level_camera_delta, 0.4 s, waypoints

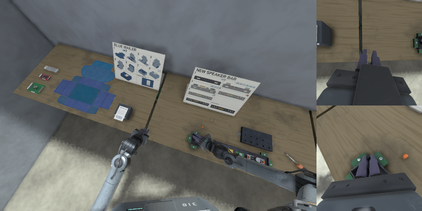R 287 909 110, -48 69 54, 75 0 66, 10. L -83 772 129, 27 82 51, 88 0 -47, 16. Base. Head -4 68. Camera 945, 0 93 38, 100 0 0

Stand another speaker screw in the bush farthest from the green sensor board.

R500509501500500500500 L500500500
